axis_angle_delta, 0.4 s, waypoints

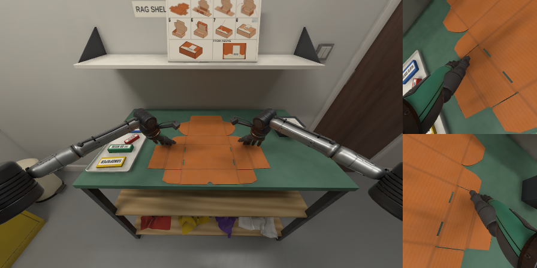R 561 -211 848, -35 10 -93, 90 -25 -37, 29, tips 55 104 75, 26 141 100, 4 155 101, -18 145 97, -40 121 88. L 553 175 850, -37 0 -93, -93 3 37, 29, tips 55 -104 74, 26 -141 100, 5 -154 101, -18 -145 98, -40 -123 85. Base. Head 0 33. Camera 138 0 1320, 77 0 -63, 0 -100 0

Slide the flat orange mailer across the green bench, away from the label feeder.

right position: -6.8 -0.9 -0.1; rotation: 0.07 0.18 0.98 5.1; gripper: 2.9; thumb: 0.0 0.0 0.0; index: 0.1 0.2 -0.3; middle: 0.0 -0.3 0.3; little: 0.0 0.2 -0.2
left position: -6.3 0.1 0.0; rotation: -0.18 0.25 0.95 1.6; gripper: 2.8; thumb: 0.0 -0.1 0.0; index: 0.1 -0.2 -0.3; middle: 0.0 0.1 0.2; ring: 0.0 0.1 0.1; little: 0.0 0.1 0.1
base: 0.0 0.1 0.0
